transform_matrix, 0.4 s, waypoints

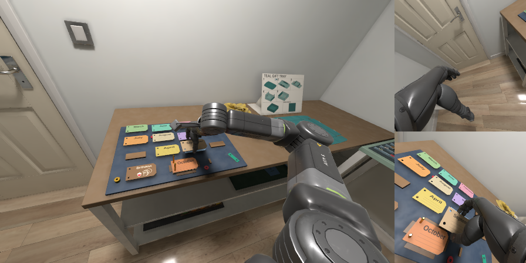R 460 -313 90, 2 -1 -100, 94 -35 2, 53, tips 15 11 124, 24 79 125, 6 79 125, -10 43 56, -22 41 51. L 404 450 289, 0 0 -100, -100 0 0, 96, tips 15 12 123, 21 -106 124, 4 -106 125, -13 -107 122, -28 -104 102. Base. Head -38 30. Camera 151 -55 470, 59 -53 -61, -60 -79 11
right matrix: 0.348 0.937 0.023 0.460 0.938 -0.348 -0.006 -0.313 0.002 0.024 -1.000 0.090; gripper: 0.053; thumb: 0.015 0.011 0.124; index: 0.024 0.079 0.125; middle: 0.006 0.079 0.125; ring: -0.010 0.043 0.056; little: -0.022 0.041 0.051
left matrix: 0.001 -1.000 -0.002 0.404 -1.000 -0.001 -0.001 0.450 0.001 0.002 -1.000 0.289; gripper: 0.096; thumb: 0.015 0.012 0.123; index: 0.021 -0.106 0.124; middle: 0.004 -0.106 0.125; ring: -0.013 -0.107 0.122; little: -0.028 -0.104 0.102
base: 0.000 0.000 0.000
head: -0.658 0.527

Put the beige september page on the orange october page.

right matrix: 0.346 0.938 0.015 0.427 0.938 -0.346 -0.003 -0.270 0.003 0.015 -1.000 0.082; gripper: 0.038; thumb: 0.016 0.030 0.123; index: 0.023 0.070 0.124; middle: 0.006 0.070 0.123; ring: -0.010 0.042 0.056; little: -0.021 0.041 0.051
left matrix: 0.001 -1.000 -0.002 0.405 -1.000 -0.001 -0.001 0.450 0.001 0.002 -1.000 0.288
